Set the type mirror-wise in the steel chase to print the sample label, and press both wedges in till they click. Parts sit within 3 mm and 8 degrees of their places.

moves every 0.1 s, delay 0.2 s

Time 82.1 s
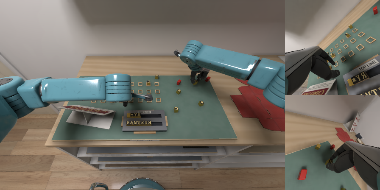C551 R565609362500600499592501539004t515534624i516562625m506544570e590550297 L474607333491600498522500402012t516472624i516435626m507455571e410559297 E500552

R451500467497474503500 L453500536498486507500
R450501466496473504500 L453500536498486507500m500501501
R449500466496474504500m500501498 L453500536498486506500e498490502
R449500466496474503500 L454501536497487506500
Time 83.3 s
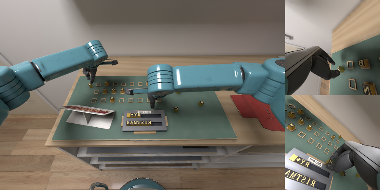C551 R505607321499598483509517598004t515534624i516562625m506545565e575551303 L430611366475595481562500421012t516472624i516435626m506456574e411555299 E500552

R496507497
hold
hold
hold
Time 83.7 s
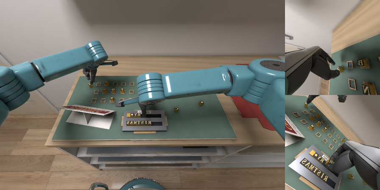C551 R499610318500598481500519598004t515534624i516562625m506545565e573553303 L430612365475595481562500421012t516472624i516435626m506456574e411555299 E500552

hold
hold
hold
R501500501
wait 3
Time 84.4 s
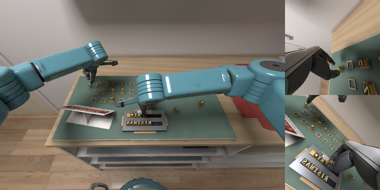C551 R500610318500598481500519598004t515534624i516562625m506545565e573553303 L430612365475595481562500421012t516472624i516435626m506456574e411555299 E500552

R498506498501500500500 Lt499505500i499495499
R497512497502499499500
R497512498502499499500
R498508500 Lt500501500i500498500
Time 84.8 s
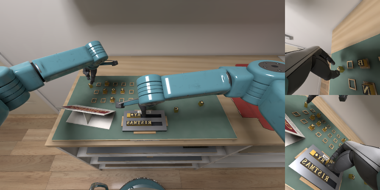C551 R499613317501598483500517598004t515534624i516562625m506545565e572554303 L430612365475595481562500421017t515476624i515432625m506456574e411555299 E500552

R499505501
R499502502501500501500
R499501500505500501500
R500503497509500500500
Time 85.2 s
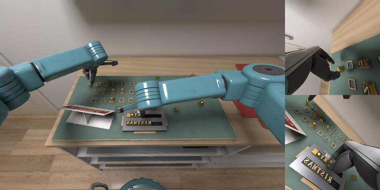C551 R498615318501599484499516599004t515534624i516562625m506545565e571556302 L430612365475595481562500421019t515477624i515430625m506456574e411555299 E500552

R500504495512500500500
R500504495513500500500e494503500
R499503496509500500500
R498502498
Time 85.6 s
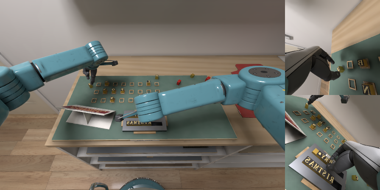C551 R498616317501600500499500600004t515534624i516562625m506545565e570557302 L430612365475595481562500421019t515477624i515430625m506456574e411555299 E500552

hold
R500501500
hold
hold
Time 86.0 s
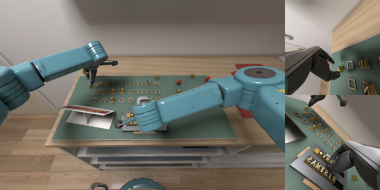C551 R498617317501600503499497600004t515534624i516562625m506545565e569557302 L430612366475595481562500421019t515477624i515430625m506456574e411555299 E500552

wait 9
Rt501504499i500495499 L498510499t500498500i499501500
R500501500500500501500t500502500i500498500 L497518497500500499500t500495500i499504500
Rt500499500i500501500 L496518497i500504500
R500500500500500499500 L497511499t500496500i500504500
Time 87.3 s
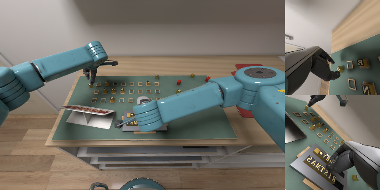C551 R498617317500600503499497600004t515534624i515562626m506545565e570557302 L429614365475595481562500421018t515476624i515430625m506456574e410557298 E500552

R500499500t500498500i500501500 Lt500496500i500504500
R500496500t500497500i500502500 L500501500t500496500i500504500
R500488500t500497500i500503500 L500500499i500505500
R502481501t500497500i500502500m500500501 Lt500497500i500505500
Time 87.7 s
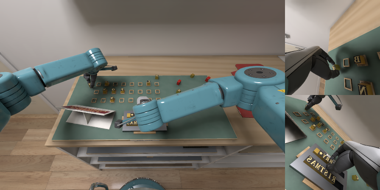C551 R498617316501600502499498600007t515533624i515564626m506545565e569557302 L428618365476595481562500421010t515470624i515435625m506456574e410558298 E500552

R509478508500497500500t500497500i500500499m500500502 Lt500496500i500505500
R520481516500492500500m500497505 L500498500t500499500i500501500
R534488527500487501500i500499500m500498505e550478491 L501488500t501496498i501504498m500500498
R545496534499483500500m500500503 L502477500500501500500t500494498i501506498m500500497
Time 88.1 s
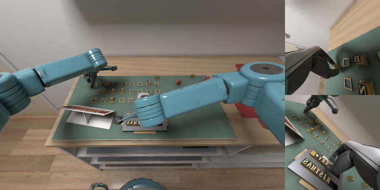C551 R501609319501600503496497600011t515529624i516566625m506545566e576552302 L428618364476595481562500421006t515468625i515439626m506456574e410558297 E500552

R551499538499481500500m500500502 L506473497500507500500t500493498i501507498e490485500
R552500539499480500500m500500502 L510476493500515500500m500500497
R551500539499480500500m500500502 L517485488499525500500m500500497
R550501538499480500500m500500502 L523494485498532499500m500500497
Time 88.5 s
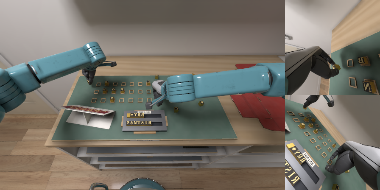C551 R519607333500600502472499596011t515529624i516566626m506543571e600544293 L430609363475595483556500417005t515468624i516440625m506456572e405553297 E500552

R546502536500481500500m500500502e519487485 L527500483496536499500
R540504531500484500500m500501502 L527501482494536499500m500500497
R526508521500490500500 L527500483492535500500
R512512510500495500500 L527500484490535501500e494492498
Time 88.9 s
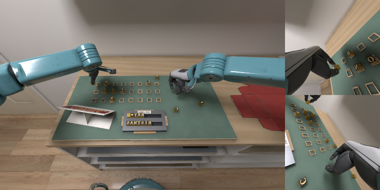C551 R540608348500600500447500585010t515529624i516565626m506543573e609539286 L440607357469595493512496401005t515468624i516440625m506456569e397552293 E500552

R503510503 L527500484491535502500t501493498m500500497e497491500
L526500483493535502500
L527500482494536502500
L526500482496537502500
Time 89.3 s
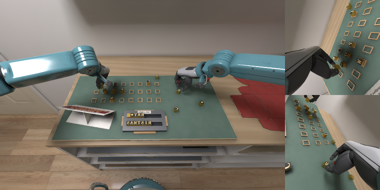C551 R545612352500600500441500581011t515529624i516565626m506544574e609540286 L451607351465594498462484409005t515468624i516440625m506455565e396549292 E500552

L526500482499538500500
R500500500 L525500481501539498500
L524500481502540495500e491498494
L523500482502541492500e490499493
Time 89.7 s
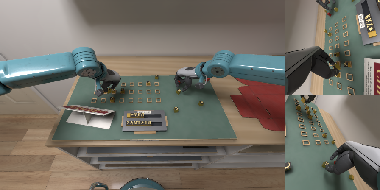C551 R545612352500600500441500581011t515529624i516565626m506544574e609540286 L462607343466593514421480442005t515467624i516440625m506455564e394549291 E500552

L523500482501541489500e492502494
R500500500 L522500483500542487500
L522500485499542488500
L523500486498542489500
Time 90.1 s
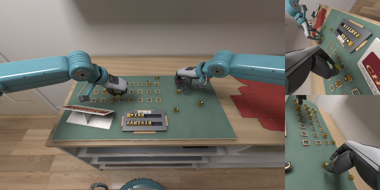C551 R545611352500600500441500581011t515529624i516565626m506544574e609540286 L473607336492595530400492497005t515467624i516440625m506455564e391549289 E500552

L524500486496542490500
L525500486495541491500
L525500486495541493500
L526500486496541496500
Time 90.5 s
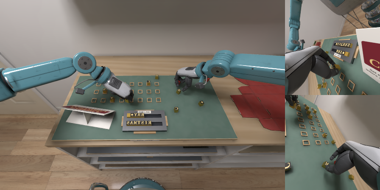C551 R545611352500600500441500581011t515529624i516565626m506544574e609540286 L484607330523595521417508555005t515467624i516440625m506455564e401557293 E500552

L526500486497540498500e558499521
L526500486498539499500e562494518
L524501487498535499500e562494513
L521503489498530500500
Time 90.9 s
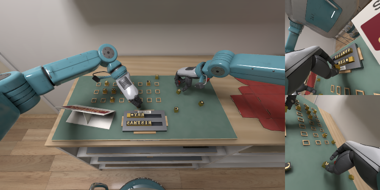C551 R545611352500600500441500581011t515529624i516565626m506544574e609540286 L495607323534594497462517591005t515467624i516440625m506455564e425558302 E500552

L514507493499520500500
L507508496500510500500
L501506499
hold
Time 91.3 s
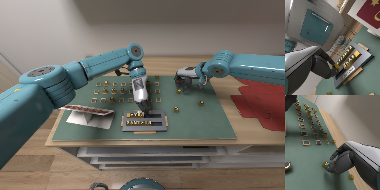C551 R545612352500600500441500581011t515529624i516565626m506544574e609540286 L503609318532593482498520598005t515467624i516440625m506455564e442557303 E500552

hold
hold
Rt500495500i500505500 L498507500499500500500
L496513500498500499500
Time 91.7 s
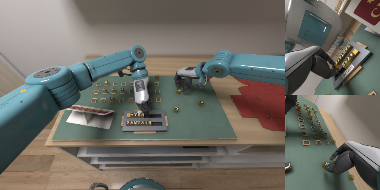C551 R545611352500600500441500581011t515529624i516565626m506544574e609540286 L503610318531593482499519598005t515467624i516440625m506455564e443558303 E500552

L497514499498500499500
L498509500
L499504502
L499502502501500500500
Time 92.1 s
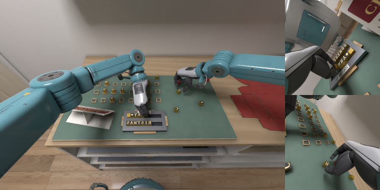C551 R545611352500600500441500581018t515524624i516570626m506544574e609540286 L502615318532593480499522598005t515467624i516440625m506455564e444560302 E500552

L500502500504500500500
L500503498509500500500
L500504496513500501500t502494499
L500504495514500500500
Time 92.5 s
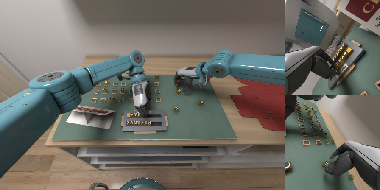C551 R545611352500600500441500581018t515524624i516570626m506544574e609540286 L501616318532594486499515599005t515467624i516439625m506455564e441560302 E500552

L499503497509500500500e483496501
L498502499
L498502500
hold
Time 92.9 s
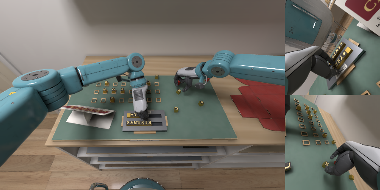C551 R545611352500600500441500581018t515524624i516570626m506544574e609540286 L501616317532595499499502600005t515467624i516439625m506455564e434559303 E500552

hold
hold
R500510501500499500500t500503500i499496500 L499502500499500499500t502496499i501505499
R500519502t500505500i499494500 Lt501499500i500502500
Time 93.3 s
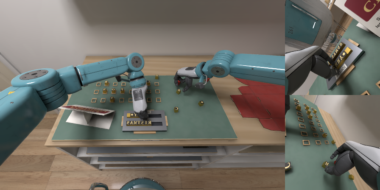C551 R545611352500600500441500581018t515524624i516570626m506544574e609540286 L501616317532595499499502600005t515467624i516439625m506455564e434559303 E500552

R500518501i500494500 L499501500t500501500i500499500
R500511501t500504500i501493500 L500501500t500501500
R500505500t500504500i501493500 L500499500500499501500t500502500i500498500
R500502500t500504500i501493500 L500496500t501503500i500497500
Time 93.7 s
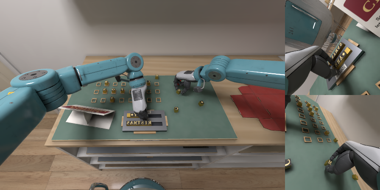C551 R545618353500600500440500580010t515529624i515564626m506544574e608544286 L501616317533595498499502600006t514468624i516438626m506455564e433559302 E500552

Rt500504500i501493499 L500489500t501503500
Rt500502499i500496498 L500481500499499500500m500500502
Rt501506498i501493497m500500497 L496477501499493501500m500499504
R500498500 L491477503500485502500m500500504
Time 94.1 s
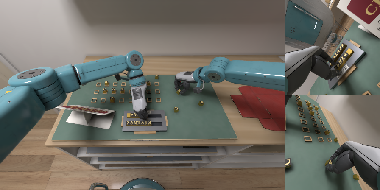C551 R545618353500600500440500580006t515530625i516559626m506544574e608544286 L501612317532595498498502600011t515471624i516435626m506456565e432557303 E500552

R499488500t501508498m500500497 L485481505500474503500m500499504e463489496
R498477499m500500497 L480487506500466504500m500502505
R492472493500504500500 L478489506500462505500
R484475485498508499500t500507498m500500497 L478490506500461506500m500501504
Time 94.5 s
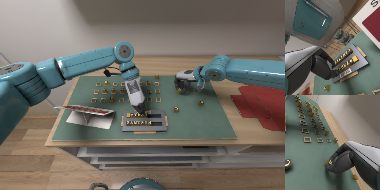C551 R545614353500600500440500580005t515531624i516558625m507544571e609542286 L495605319526596509464501593011t515471624i516435626m506456570e418554302 E500552

R472485475496513498500e492491508 L479489507501460507500e462484487
R462495467495517497500i501493498m500500497e483495515 L479490507501460508500e468478489
R459500463495519497500 L479490508500460509500e474477490
R458499464494520498500t501506499m500500497 L479490508499460510500e482479492
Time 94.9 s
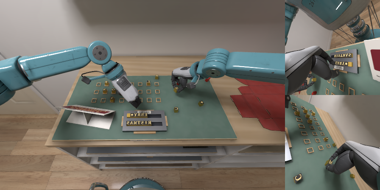C551 R534607343502600495455505589005t515531624i516559625m507544567e606539289 L485600323507598521419493558011t515471624i516435626m506457574e402547296 E500552

R458500463494520499500 L480489509498459511500
R459501463494520499500 L480490509497459510500
R463502466494518499500 L479490510496460507500
R468503471495516499500 L477490511495461503500
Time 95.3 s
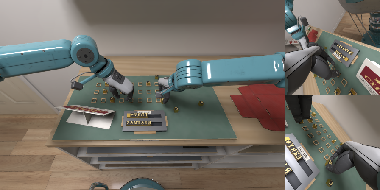C551 R516607327502599487483513598006t515530624i516558625m507544565e591541298 L476596326481597515402480504011t515472624i516435626m506457574e396539294 E500552

R479506481497511500500 L476489511496461497500
R489509491498505500500 L476489509498462492500e475495481
R497507497 L476489509501462488500e473497477
L475490508504462487500
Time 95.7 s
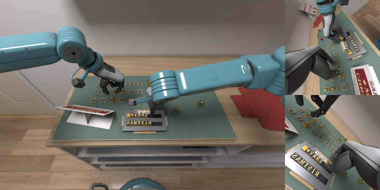C551 R507609318500598482499518598006t515530624i516558625m507544565e580544302 L466591330480598498414482452011t515471624i516435626m506457574e389536289 E500552

L477490507505465489500
L480492506505470491500
R500500500 L488495504503480494500
L494498502501490497500
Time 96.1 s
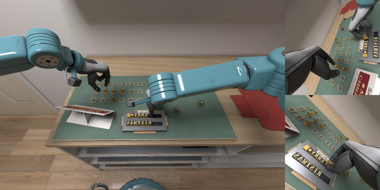C551 R507610318500598481499519598006t515530624i516558625m507544565e580545303 L456587333499600500450499414011t515472624i516435626m506457574e380536279 E500552

hold
L500500500500499500500
hold
hold
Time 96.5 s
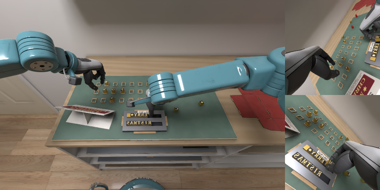C551 R507610318500598481499519598006t515530624i516558625m507544565e579545302 L455587334500600500454500411011t515471624i516435626m506457574e378537278 E500552

R500507501499502500500e497500501
R500513502498503499500
R500513502
R499509501
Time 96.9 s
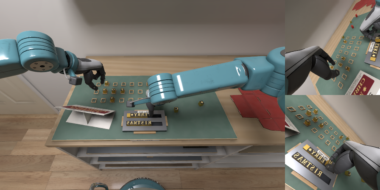C551 R507612318500598480501520598006t515530624i516558625m507544565e578545303 L455587334500600500454500411011t515471624i516435626m506457574e379537278 E500552

R499504501500501500500
R499502502501501500500
R499502500504500500500t501508498i500494499
R500503498508500500500
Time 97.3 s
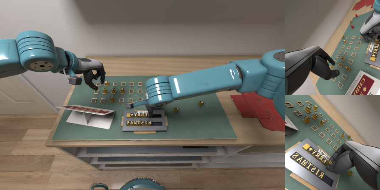C551 R506615319501598480502520598006t515530624i516558625m507544565e577547303 L455586334500600500454500411011t515471624i516435626m506457574e379537278 E500552

R501503496512500500500
R500504495514500500500
R498503496510500500500
R497502498
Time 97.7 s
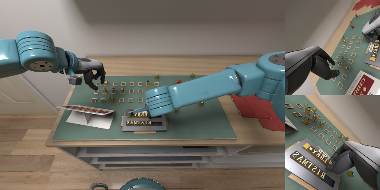C551 R506616318501600495502505600005t515531624i516558626m507544565e576549303 L455587334500600500454500411011t515471624i516435626m506457574e379537278 E500552

hold
R499501500
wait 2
R500501500499500501500t501505499i501495498
Rt500502500i500498500
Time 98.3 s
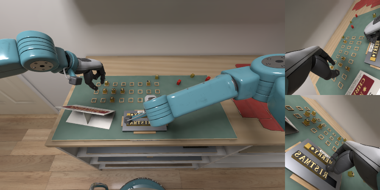C551 R505616318501600499502501600005t515531624i516559626m507544565e575550303 L455587334500600500454500411011t515472624i516435626m506457574e379537278 E500552

Rt500499500i500501500
Rt500499500
R500500500500500499500t500498500i500503500
R500496500t500498500
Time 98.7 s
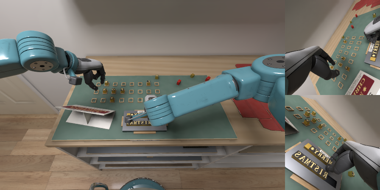C551 R505616318500600498502502600007t515529625i516559626m507544565e576550303 L455587334500600500454500411011t515472624i516435626m506457574e379537278 E500552

R500488500t500496500i499507500m500500502
R502481501t500498500e504486501
R511479503500499500500t500500499m500498504e514483499
R522481506500497500500t500502500i500501500m500498505e527483494
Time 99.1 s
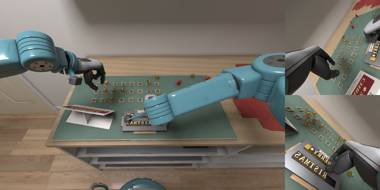C551 R506613317500600498502501600013t515526625i515564626m507544566e576547303 L455587334500600500454500411011t515472624i516435626m506457574e379537278 E500552

R537489509500496500500t500502500i500500499e543488486
R548496512500495501500i500499499e554489477
R555500514500494501500m500500502e557489470
R556500514500493500500
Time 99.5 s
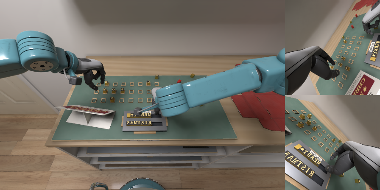C551 R517607321500600499498501600011t515528624i515566626m507542571e592541298 L455587334501600500454500411011t515472624i516435626m506457574e379537278 E500552

R556500514500493500500m500501502
R555500514500494500500
R556500514500494500500e538493457
R555501514501494500500m499501501e531493459
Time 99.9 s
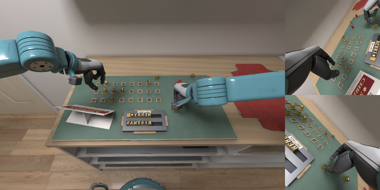C551 R541607326500600499488501599011t515528624i515565625m507542572e614538281 L455587334501600500454500411011t515472624i516435626m506457574e379537278 E500552

R551502514501494500500m499501501
R544505511500495500500
R529509507500497500500
R514512504
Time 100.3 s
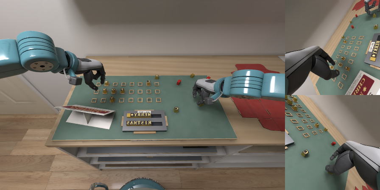C551 R563608332500600499479500598011t515528624i515565625m506543574e625536266 L455587334500600500454500411011t515472624i516435626m506457574e378537278 E500552

R504510501
hold
hold
hold
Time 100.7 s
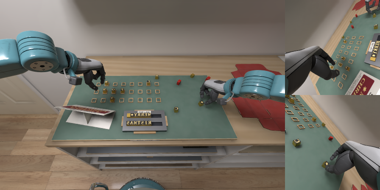C551 R569612333499600499478500597011t515528624i515565625m506543574e626538264 L455587334500600500454500411011t515472624i516435626m506457574e379537278 E500552

hold
R500509502500499499500t500498500i500502500
R500518503
R500518502i500502500
R500511501501500500500
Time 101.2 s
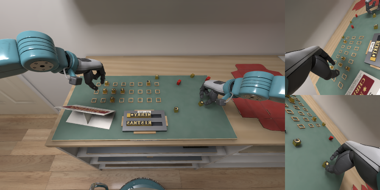C551 R568615334500600499477501597013t515527624i515567625m506543574e625539266 L455587334500600500454500411011t515472624i516435626m506457574e379537278 E500552

R500505500
hold
R500500500
hold
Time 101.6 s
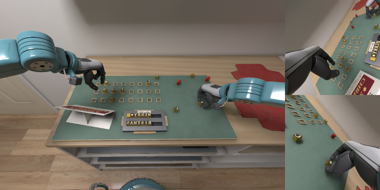C551 R569618334500600500477500597014t515526624i515568625m506544574e624540266 L455587334500600500454500411011t515472624i516435626m506457574e379537278 E500552

Rt500504500i500498500
Rt500506500i500496500
Ri500496500
Rt500505500i500496500
Rt500505500i500496500
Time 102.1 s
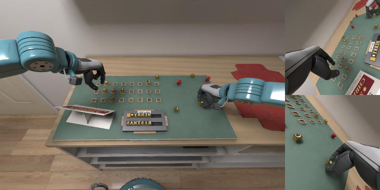C551 R569618334500600500477500597008t515531625i515565625m506543574e624540266 L455587334500600500454500411011t515472624i516435626m506457574e379537278 E500552

Rt500505500i500496500
Rt500501500i500499500
Rt501504498i501495498m500500499
R500498500t501506498i501493498m500500497
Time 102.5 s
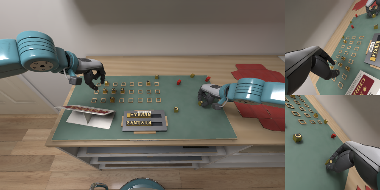C551 R569618334500600500477500597005t515533625i515563626m506543574e624540266 L455587334500600500454500411011t515471624i516435626m506457574e379537278 E500552

R500488500t501508498i501493498
R498477499m500500497
R488473496499501500500m500500497e499488502
R475475494497503500500m500500497e493488513
